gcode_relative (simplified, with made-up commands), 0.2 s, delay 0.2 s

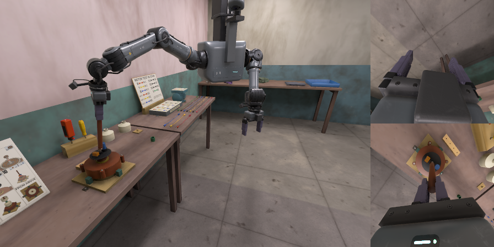R 386 -821 1125, -12 -18 -98, -96 -22 16, 20. L 461 -44 949, 0 0 -100, 7 -100 0, 94. Base. Camera 1197 -672 1374, -88 28 -38, 31 95 -3

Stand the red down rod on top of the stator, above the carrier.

T1 G91 G1 X-6.5 Y-10.8 Z0.2 A2.9 B-1.5 C0.0 S0.5
